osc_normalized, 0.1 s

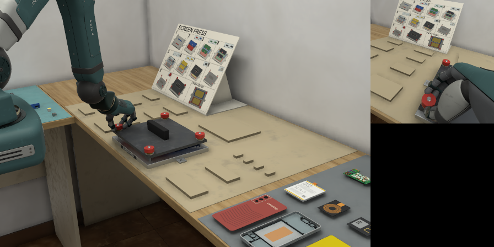R 460 319 55, 1 51 -86, 100 2 2, 19, tips 7 31 123, 24 64 125, 7 65 125. Base. Camera -45 -924 568, 48 80 -36, 85 -53 -3

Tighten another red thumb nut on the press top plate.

[0.006, -0.002, 0.003, -0.020, -0.005, 0.011, 0.58, -0.001, -0.013, 0.000, 0.000, 0.013, 0.000, -0.001, 0.014, -0.001, 0.000, 0.000, 0.000]
